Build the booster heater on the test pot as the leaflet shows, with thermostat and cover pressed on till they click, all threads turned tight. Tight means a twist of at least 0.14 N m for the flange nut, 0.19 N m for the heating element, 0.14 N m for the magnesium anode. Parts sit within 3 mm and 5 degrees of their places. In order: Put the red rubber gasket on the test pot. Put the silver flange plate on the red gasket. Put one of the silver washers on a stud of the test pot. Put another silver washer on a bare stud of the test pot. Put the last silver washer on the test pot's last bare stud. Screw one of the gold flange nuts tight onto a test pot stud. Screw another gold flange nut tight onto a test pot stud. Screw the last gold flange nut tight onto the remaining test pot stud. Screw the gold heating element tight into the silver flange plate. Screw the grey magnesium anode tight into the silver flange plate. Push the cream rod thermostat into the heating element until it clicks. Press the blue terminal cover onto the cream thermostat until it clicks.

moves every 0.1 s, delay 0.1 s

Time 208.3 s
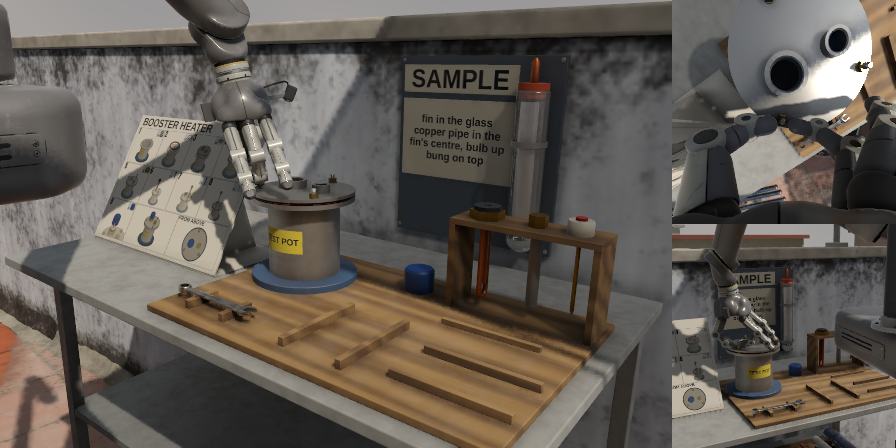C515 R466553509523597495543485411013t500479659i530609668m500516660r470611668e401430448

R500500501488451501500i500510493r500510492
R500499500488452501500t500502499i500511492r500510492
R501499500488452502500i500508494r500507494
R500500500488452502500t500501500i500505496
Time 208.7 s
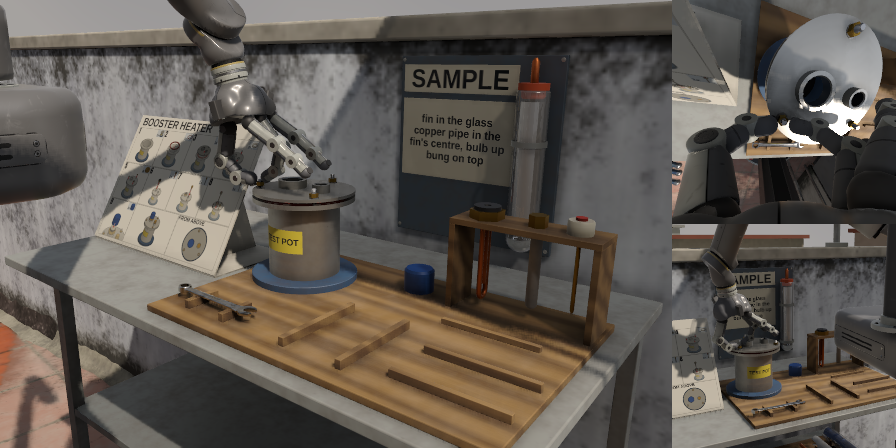C515 R466553510526597495591474468012t500480658i530622659m500516660r470622659e408426446

R500500501489452502500i500502498r500503498
R500500501489451502500i500501499
R500499500489451502500i500504496
R500500500490452503500
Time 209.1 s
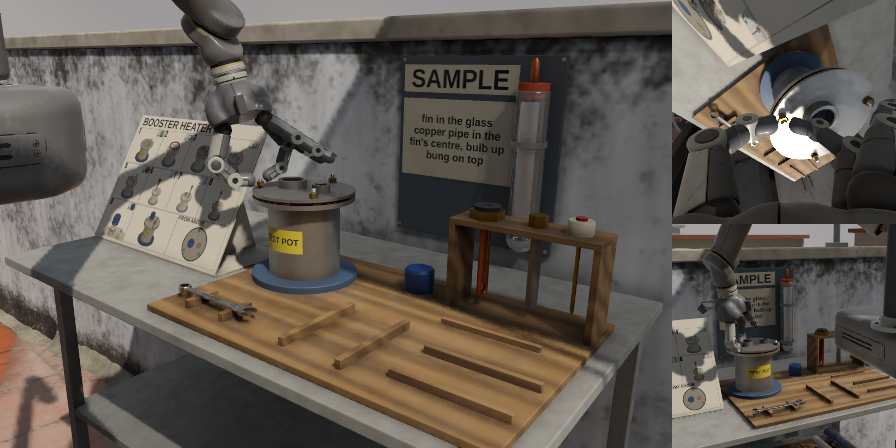C515 R466553510526597498587478544012t500481658i530622659m500516660r470623658e417422444

R500500500491452503500i500504497r500502498
R500500500492455502500
R500499500495472501500i500502498
hold
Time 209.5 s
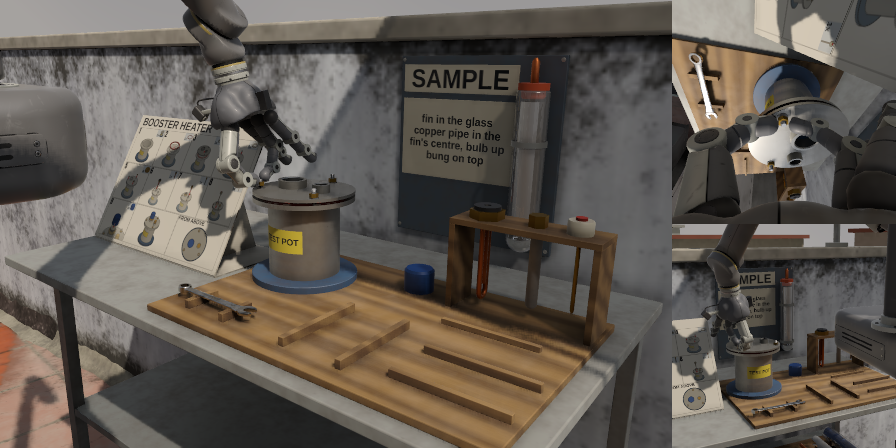C515 R466553510523597502545488589012t500481658i530625657m500516660r470623659e426419441

hold
hold
Rt500504500m500496500r500502498
R501501499t500505500m500495500
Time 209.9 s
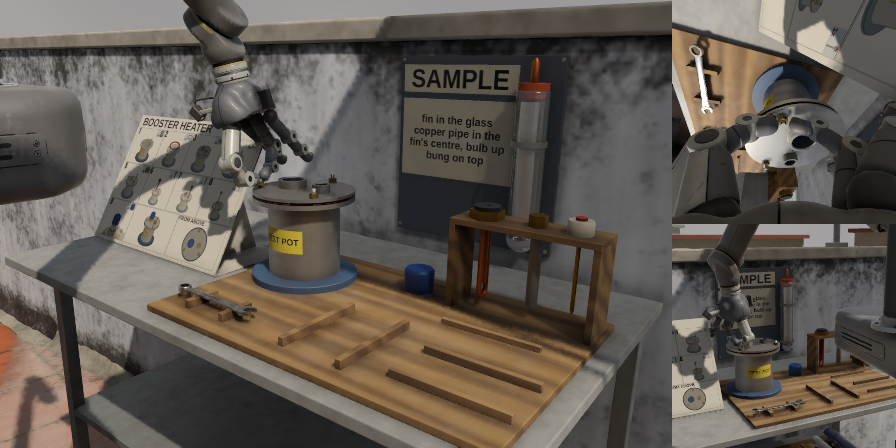C515 R466553510523597502545488589011t500482658i530625656m500516660r470623659e426419441

R501501500500502500500t500505500m500495500
R500500500501507500500t500499500m500495500
R501501500504523499500t500502498i500497502m500495497r500501499
R501501500508540499500t500504498i500495504m500494497r500500499
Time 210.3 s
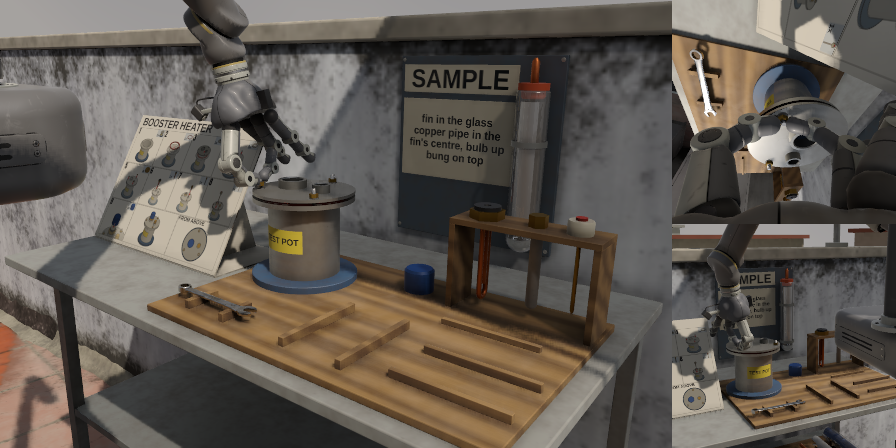C515 R466553510524597500559485580006t500483658i530624657m500512661r470622660e424419442

R500501499509548498500t500505498i500495504r500499500
R500501499510550498500t500505498i500496503m500494497
R500501499510549498500i500496504m500492496r500502498
R501501499511548498500t500506497i500496503m500491495r500503497
